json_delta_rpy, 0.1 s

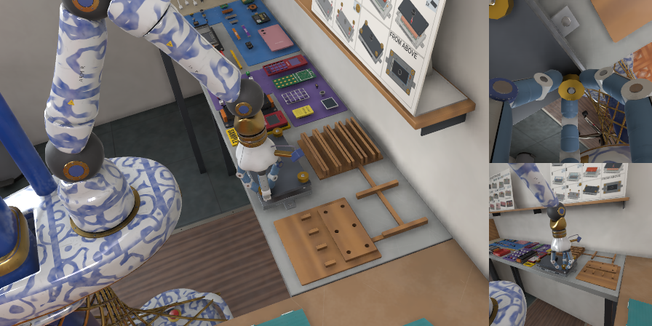R 401 -103 904, 1 0 -100, -95 -30 -1, 20, tips 0 -18 146, 16 9 146, -16 8 147. Base. Camera 189 -841 1695, 18 72 -68, 91 -38 -17

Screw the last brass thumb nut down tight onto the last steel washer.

{"arm": {"rotation": {"roll": 0.2, "pitch": 0.0, "yaw": 9.8}, "grip": 0.15, "thumb": {"thumb_x": 0.0, "thumb_y": -1.2, "thumb_z": 0.3}}}
